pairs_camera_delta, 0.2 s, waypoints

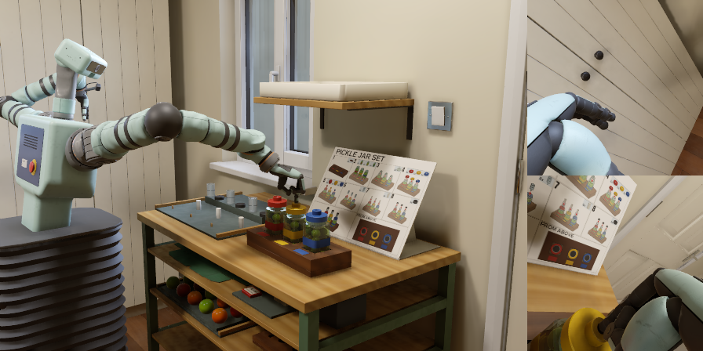R 90 69 1503, 17 97 20, 97 -12 -23, 0, tips 18 37 68, 14 41 105, 5 37 62. L -727 -235 2161, 1 98 19, 26 18 -95, 81, tips 13 10 103, 18 -89 104, 3 -90 105. Base. Camera 525, -1 -98 -19

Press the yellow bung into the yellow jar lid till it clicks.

R: position x=+0 y=+9 z=+1 rotation rx=-0.3 ry=-0.1 rz=+1.1 thumb thumb_x=+0 thumb_y=+0 thumb_z=+0 index index_x=+0 index_y=-3 index_z=-1 middle middle_x=+0 middle_y=+0 middle_z=+0 | L: position x=+2 y=+0 z=+0 rotation rx=+0.0 ry=+0.0 rz=+0.1 | base forward=+0 left=+0 turn_left=+0.0
